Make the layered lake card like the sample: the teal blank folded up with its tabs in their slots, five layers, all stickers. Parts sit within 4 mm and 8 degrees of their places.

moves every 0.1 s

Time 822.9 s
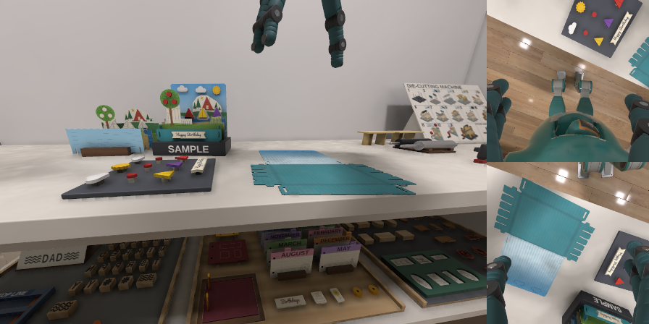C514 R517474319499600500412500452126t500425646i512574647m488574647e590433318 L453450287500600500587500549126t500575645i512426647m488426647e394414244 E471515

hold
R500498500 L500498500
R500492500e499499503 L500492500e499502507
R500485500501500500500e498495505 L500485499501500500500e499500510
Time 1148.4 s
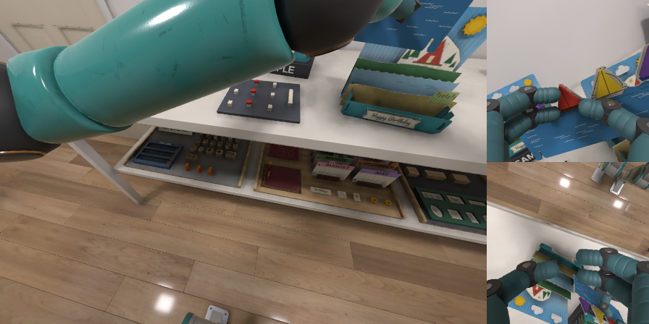C550 R571487296500600501402500481016t500482629i512516631m488516631e615437235 L543503338558501581573545448018t500519629i512485631m488485631e436523287 E518550

hold
hold
B500499501
B499497502
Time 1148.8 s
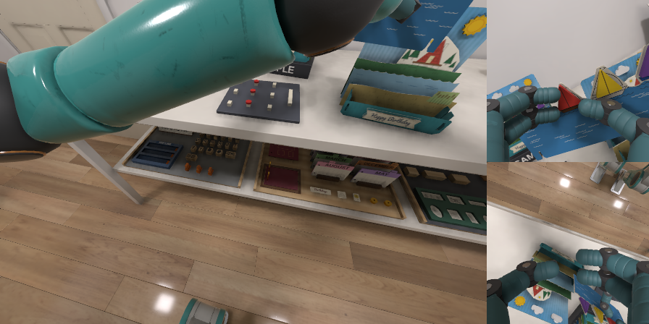C550 R571487296500600501402500481016t500482629i512516631m488516631e615437235 L543503338558501581573545448018t500519629i512485631m488485631e436523287 E518550

B499496502
B499495502
B500494502
B500493503
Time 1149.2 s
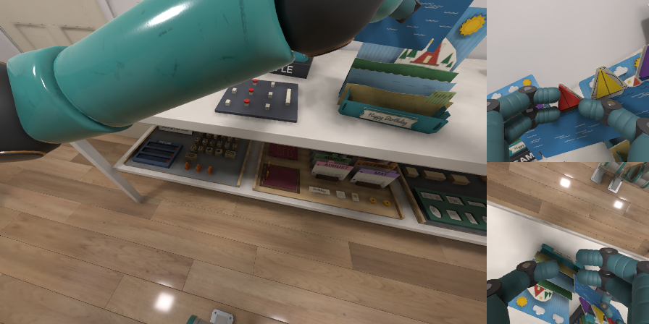C550 R571487296500600501402500481016t500482629i512516631m488516631e615437235 L543503338558501581573545448018t500519629i512485631m488485631e436523287 E518550

B499492504
B499491505
B499490505
B499489505
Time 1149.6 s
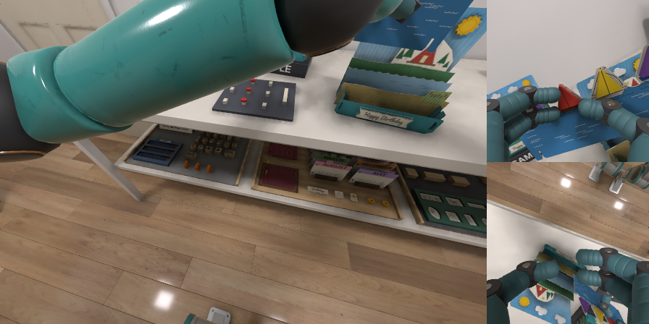C550 R571487296500600501402500481016t500482629i512516631m488516631e615437235 L543503338558501581573545448018t500519629i512485631m488485631e436523288 E518550

B498489505
B498488506
B498487507
B499486507
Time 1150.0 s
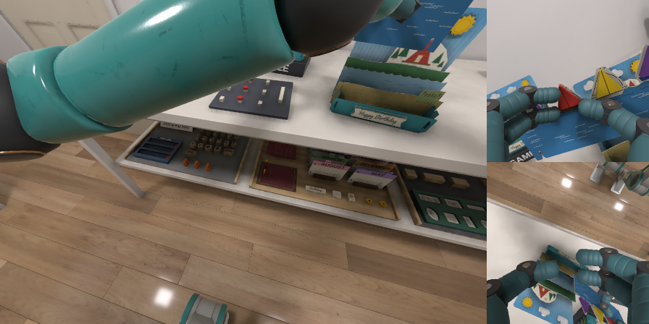C550 R571487296500600501402500481016t500482629i512516631m488516631e615437235 L543503338558501581573545448018t500519629i512485631m488485631e436523288 E518550

B499485507
B498484507
B498484507
B498484508
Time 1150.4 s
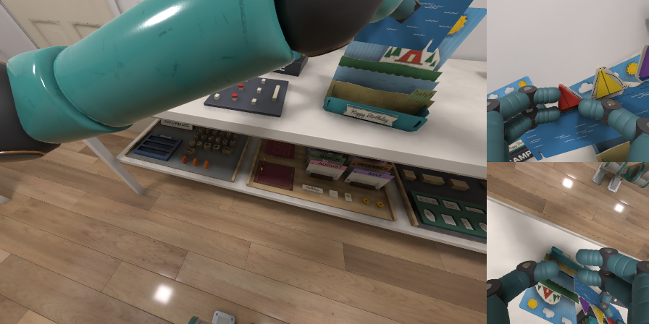C550 R571487296500600501402500481016t500482629i512516631m488516631e614437235 L543503338558501581573545448018t500519629i512485631m488485631e436523288 E518550

B498483508
B498483508
B498483508
B498483508
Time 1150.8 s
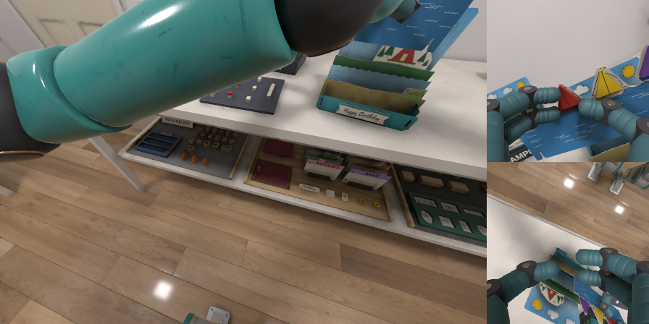C550 R571487296500600501402500481016t500482629i512516631m488516631e614437235 L543503338558501581573545448018t500519629i512485631m488485631e435523288 E518550

B498483508
B498483508
B498483509
B499483508
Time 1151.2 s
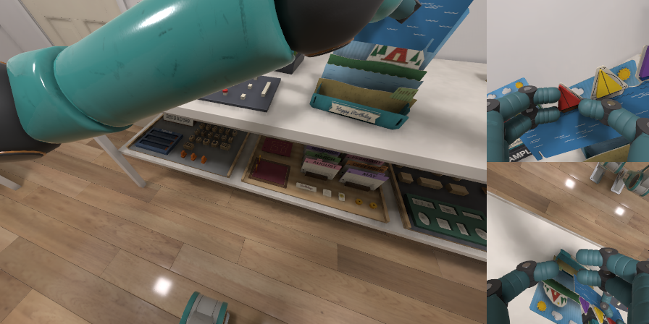C550 R571487296500600501402500481016t500482629i512516631m488516631e614437235 L543503338558501581573545448018t500519629i512485631m488485631e436523288 E518550

B499483508
B498484508
B498485508
B498485507
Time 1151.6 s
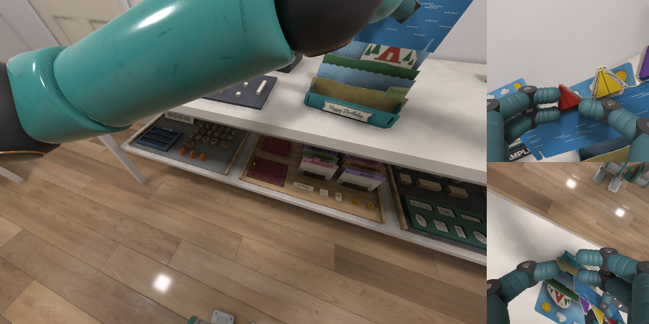C550 R571487296500600501402500481016t500482629i512516631m488516631e615437235 L543503338558501581573545448018t500519629i512485631m488485631e436523288 E518550

B498485507
B498486506
B499487506
B499488506
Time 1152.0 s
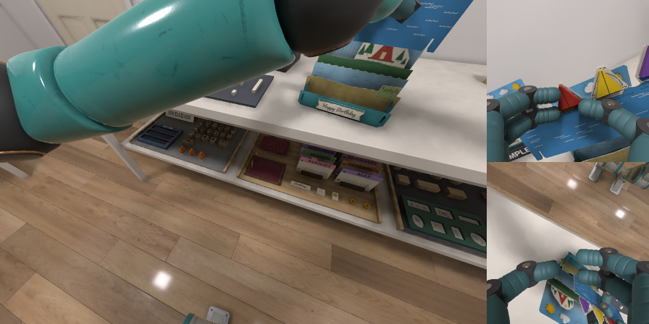C550 R571487296500600501402500481016t500482629i512516631m488516631e615437235 L543503338558501581573545448018t500519629i512485631m488485631e436523288 E518550

B499488506
B499489505
B499490504
B499491504
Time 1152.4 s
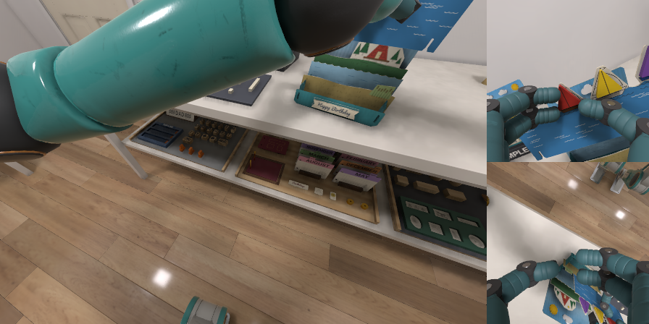C550 R571487296500600501402500481016t500482629i512516631m488516631e615437235 L543503338558501581573545448018t500519629i512485631m488485631e436523288 E518550

B499492504
B499494503
B499495503
B499496502
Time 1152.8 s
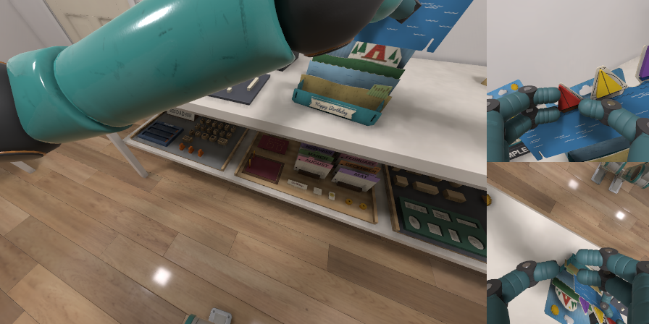C550 R571487296500600501402500481016t500482629i512516631m488516631e615437235 L543503338558501581573545448018t500519629i512485631m488485631e436523287 E518550

B500497502
B500498501
hold
hold
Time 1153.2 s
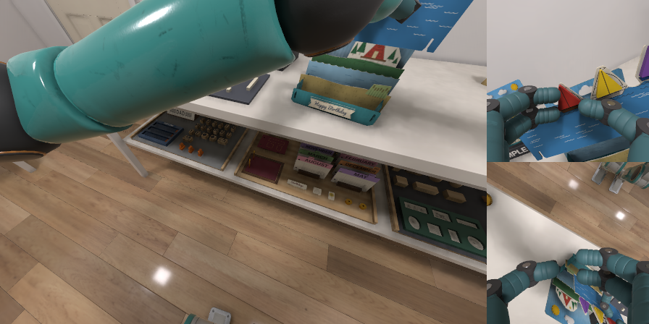C550 R571487296500600501402500481016t500482629i512516631m488516631e615437235 L543503338558501581573545448018t500519629i512485631m488485631e436523287 E518550

hold
L499513505500498500500
L500526511500496500500
L508526520501495500500e512504494
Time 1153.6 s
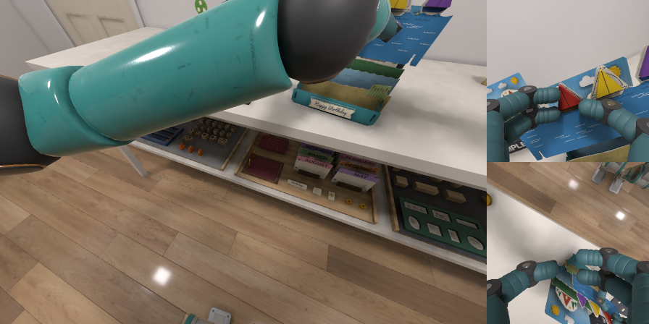C550 R571487296500600501402500481016t500482629i512516631m488516631e615437235 L543510341555501584575545451018t500519629i512485631m488485631e437525285 E518550

L516519527501495499500e521497501
L516516525e520495503
L512515519
L506508510
